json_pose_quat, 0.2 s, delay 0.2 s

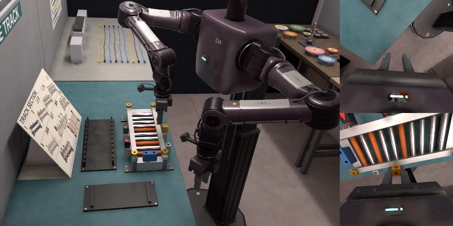R 318 -48 133, 0 -1 -100, -41 -91 1, 21. L 355 349 137, 0 0 -100, -94 -34 0, 33. Base. Camera 862 966 898, -43 -73 -53, -89 46 8
{"right": {"position": [0.318, -0.048, 0.133], "rotation": [0.003, 0.978, -0.210, 0.000], "gripper": 0.021}, "left": {"position": [0.355, 0.349, 0.137], "rotation": [0.002, -0.820, 0.572, -0.001], "gripper": 0.033}, "base": [0.000, 0.000, 0.000]}

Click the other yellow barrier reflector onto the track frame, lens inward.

{"right": {"position": [0.321, 0.044, 0.131], "rotation": [0.002, 0.987, -0.158, -0.001], "gripper": 0.000}}
